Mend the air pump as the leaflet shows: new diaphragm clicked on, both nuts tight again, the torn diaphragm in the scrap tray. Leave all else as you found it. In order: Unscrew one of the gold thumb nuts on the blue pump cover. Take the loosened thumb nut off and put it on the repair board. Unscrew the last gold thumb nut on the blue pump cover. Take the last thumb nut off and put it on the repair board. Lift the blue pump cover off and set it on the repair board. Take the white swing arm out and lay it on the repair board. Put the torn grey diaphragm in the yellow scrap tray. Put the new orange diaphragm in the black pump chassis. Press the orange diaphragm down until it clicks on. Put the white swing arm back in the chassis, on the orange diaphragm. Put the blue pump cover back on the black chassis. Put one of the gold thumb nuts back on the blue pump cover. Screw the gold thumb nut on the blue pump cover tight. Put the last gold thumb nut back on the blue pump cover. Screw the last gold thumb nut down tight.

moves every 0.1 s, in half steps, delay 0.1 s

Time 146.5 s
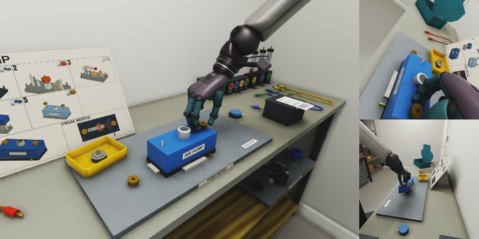C526 R520568383500600501425500434030t515524624i524569626m506569626r490540566l479539559e594453381

R500500502500390500500i500493499m500494499
R500500502500454500500t500504500i500493499m500499499
R500498502500522500500t500504500i500499500
R502498502500584500500t500502499i499499499m500498499
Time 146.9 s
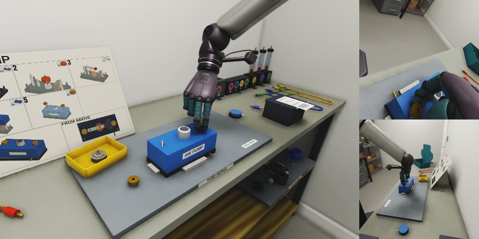C526 R520568383500600500468500405019t515528624i524562626m506564625r490540566l479539559e585458381

R502498500500620500500t500503499i499498499r500501498l500500498
R502498498500640500500i499497499m500496499r500500497
R502496500500648500500r500500497l500500497
R502498500500652502500m500498500r500500497
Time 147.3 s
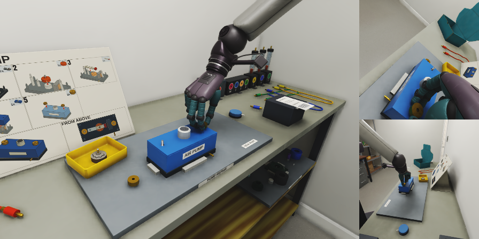C526 R520568383501600500418501443019t515529624i524562625m506563625r490540564l479539558e598450381

R502498500500652502500t501503499l500501498
R502498500502652502500t501504499r500501498e504482494
R504498500502650500500e484500499
R504498498502650500500
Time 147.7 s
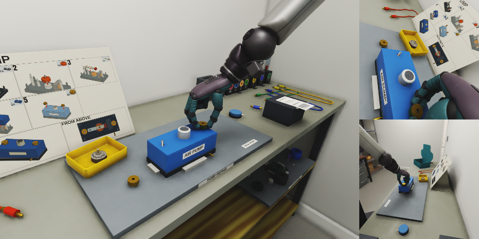C526 R519568383500600499403500523019t515528624i524561625m507563625r490541561l478540555e600446380

R504498498500650498500e442534504
R502498498502650498500
R502498498502650498500e410554499
R502498498502650498500
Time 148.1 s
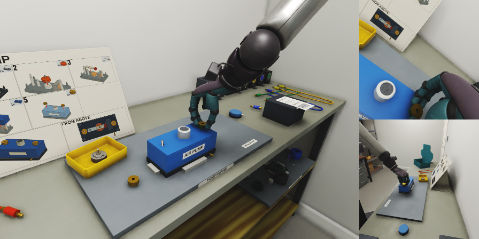C526 R519568383499600499451500587019t515528624i524561625m507563625r490541561l478540555e590452381

R500498498500650498500e408570491
R500498498500650498500
R500498498500650498500
R500498498500650498500e437576485
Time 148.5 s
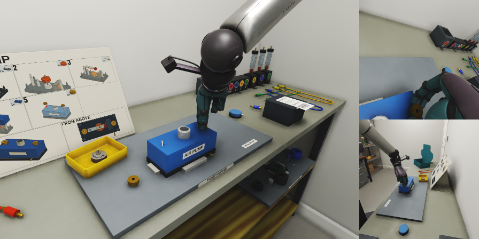C526 R520568383499600500531500595019t515528624i524561625m507563625r490541561l478540555e577462379

R500498498500650498500
R500498498498650498500
R500498498498648500500
R500498498500636500500
